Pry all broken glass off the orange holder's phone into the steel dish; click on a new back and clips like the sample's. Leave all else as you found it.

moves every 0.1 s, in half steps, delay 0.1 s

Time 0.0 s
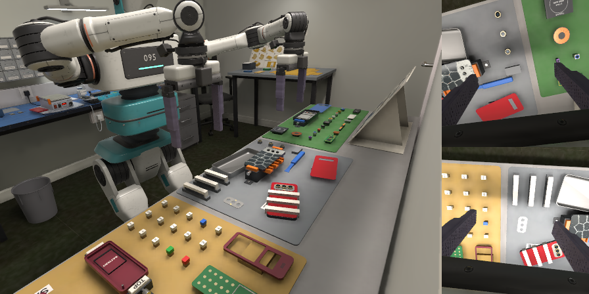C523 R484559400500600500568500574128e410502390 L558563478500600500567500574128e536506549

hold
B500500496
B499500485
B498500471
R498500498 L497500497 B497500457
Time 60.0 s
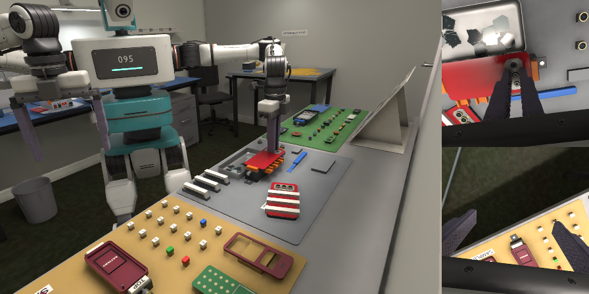C523 R415559382500600500595500530128e346502411 L539592448501600500560500580014e546519522

L500536500
L500542502
L500544502
hold
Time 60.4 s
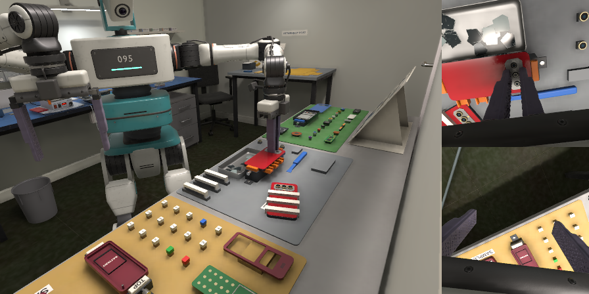C523 R414559382500600500595500530128e346502411 L539592448501600499560500580014e546519522

hold
L500546502
L500546500
hold
hold
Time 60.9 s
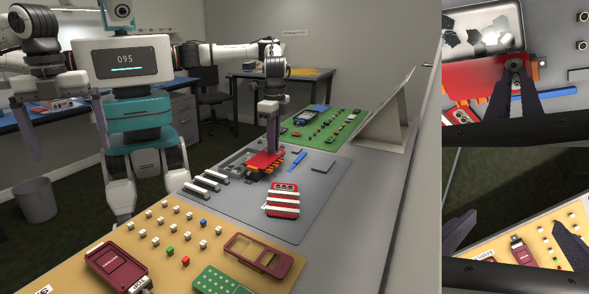C523 R414559382500600500595500530128e346503411 L539592448501600500560500580014e546519522

L500532500
L500516500
L500498502
L503482505498500502514
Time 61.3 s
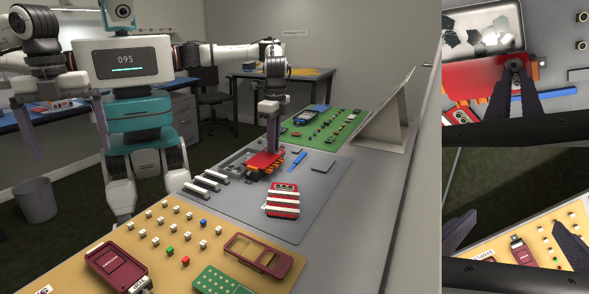C523 R415559382500600500595500530128e346503411 L539592448500600500560499580014e546519522

L514474526498498500500
L526480552
L537492574500500500500
L542504587
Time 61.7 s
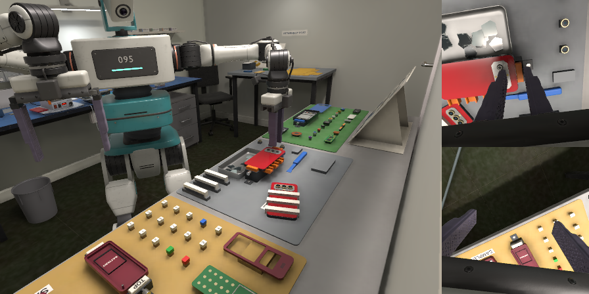C523 R415559382500600500595500530128e346502411 L543588456500600500560500580028e545519529

L542522587
L538536578
L527536555
L516526533
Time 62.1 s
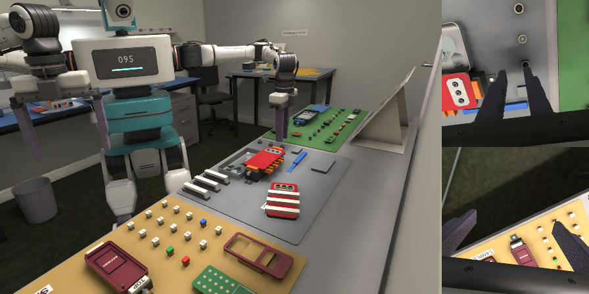C523 R415559382500600500595500530128e346502411 L551593474500600500560501580028e542521547

L507514513
hold
hold
L500500500
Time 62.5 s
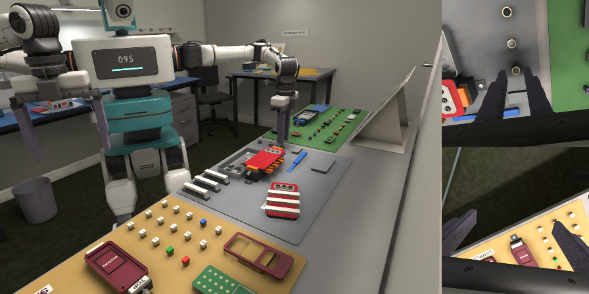C523 R415559382500600500595500530128e346502411 L553596476500600500560500580028e540522550

L500502500
L498510502
L498520502
L500524502
L500520500
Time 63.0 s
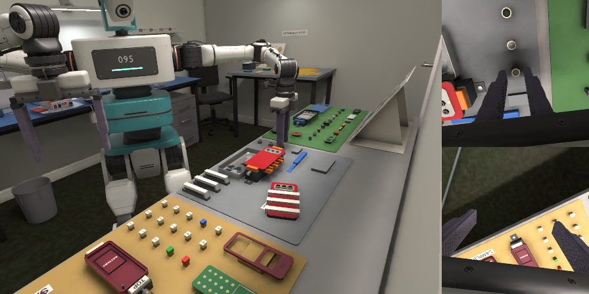C523 R415559382500600500595500530128e346502411 L552598477500600500560500580028e540522550

L500512500
hold
hold
L500500500500500498472
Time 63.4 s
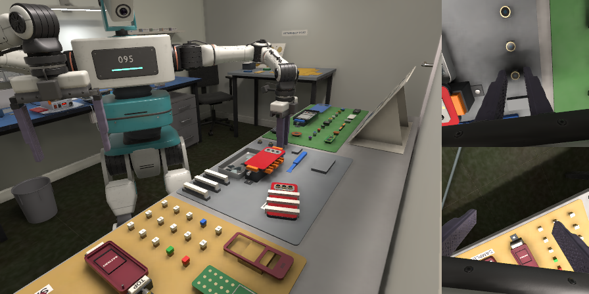C523 R415559382500600500595500530128e346502411 L553601477500600500560500580028e541522550

hold
hold
hold
hold
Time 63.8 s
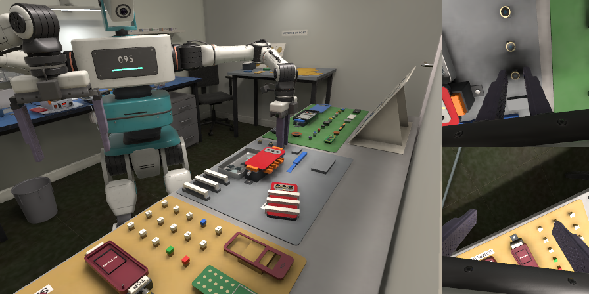C523 R415559382500600500595500530128e346502411 L552601477501600500560500580014e541522550

hold
L500498500
L500488500
L500474498
L497460495
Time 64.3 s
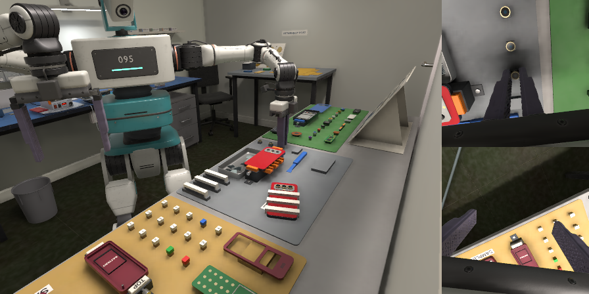C523 R415559382500600500595500530128e346502411 L553599477501600500560500580014e540521550

L495450485
L487458462
L477472435
L471488418
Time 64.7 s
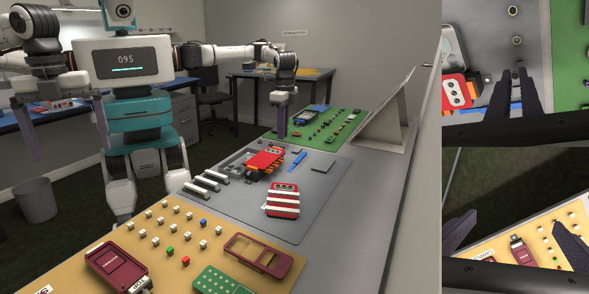C523 R415559382500600500595500530128e346502411 L551590473501600500560500580014e542521547

L470496410500500502500
Re500500500 L470500412e511488413
L474502422
L481502443
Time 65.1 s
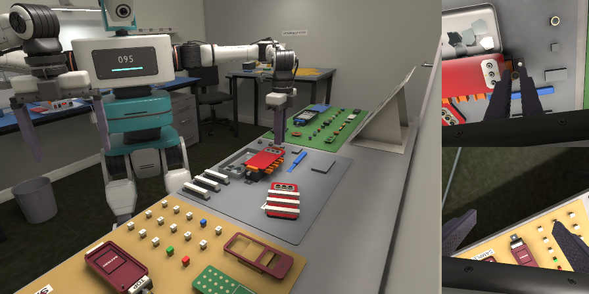C523 R415559382500600500595500530128e346502411 L544589452500600501560500580014e546518524

L488506466
L496504484
L499502496
hold
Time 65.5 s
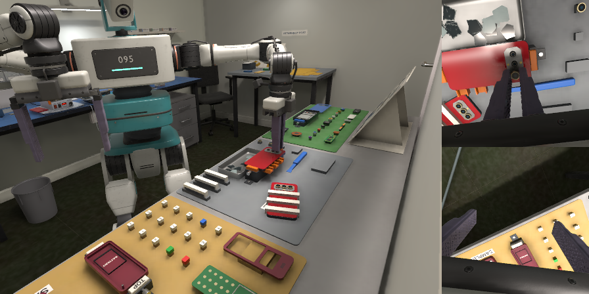C523 R415559382500600500595500530128e346502411 L542590445500600500560500580014e546518520

hold
L500508502
L500516502500500500511
L500512502
hold
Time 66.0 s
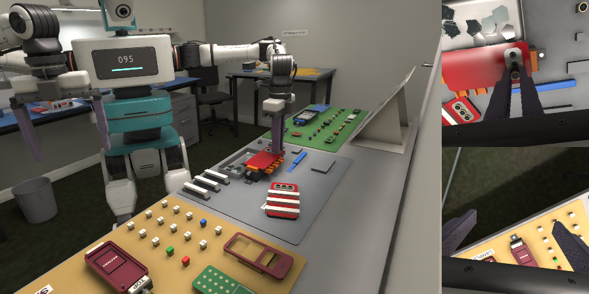C523 R415559382500600500595500530128e346502411 L542591445500600500560500580014e546519520

L500502500
L500500500
L500494500
L500490500500500500482
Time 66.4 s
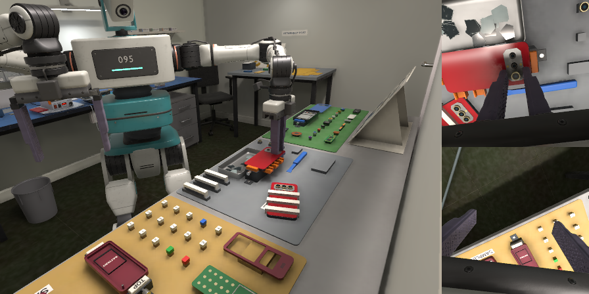C523 R415559382500600500595500530128e346502411 L542592445500600500560500580025e546519520

L500492500
hold
hold
hold
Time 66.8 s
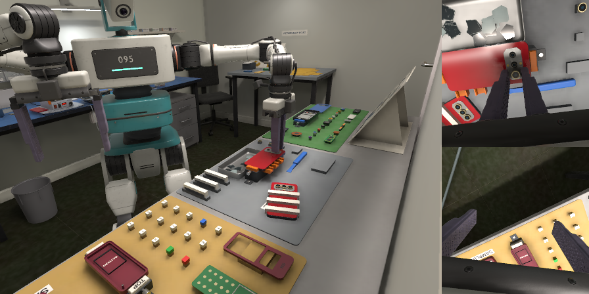C523 R415559382500600500595500530128e346502411 L542590445500600500560500580003e546519520

hold
L500502500
L500508500
L500514500
L500520500
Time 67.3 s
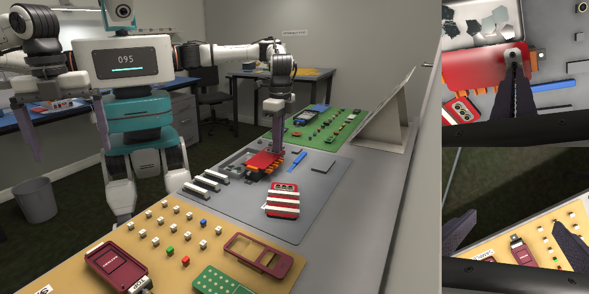C523 R415559382500600500595500530128e346502411 L542591445500600500560500580004e546519520

L500530500
L502536500
L502542500
hold
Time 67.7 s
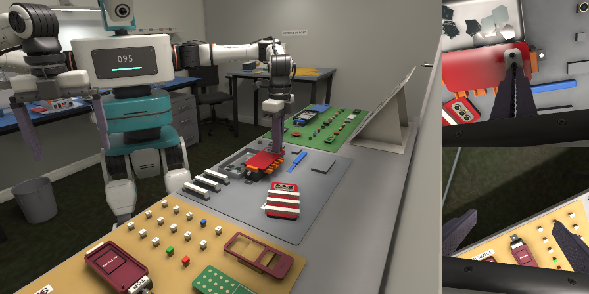C523 R414559382500600500595500530128e346502411 L542591445500600499560500580004e546519520

hold
L502530500
L502516500
L502502500
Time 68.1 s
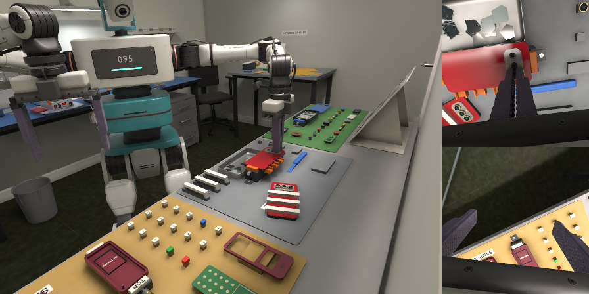C523 R414559382500600500595500530128e346503411 L542591445500600500560500580004e546519520

L501490504500500500524
L502486518
L501488541
L503494567
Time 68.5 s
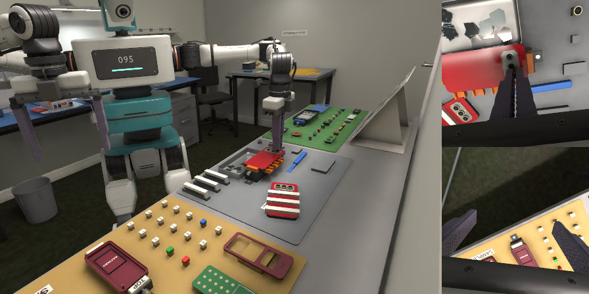C523 R415559382500600500595500530128e346502411 L542589450500600500560500580022e546519525

L503498585
L503504596
L501510598
L502522592
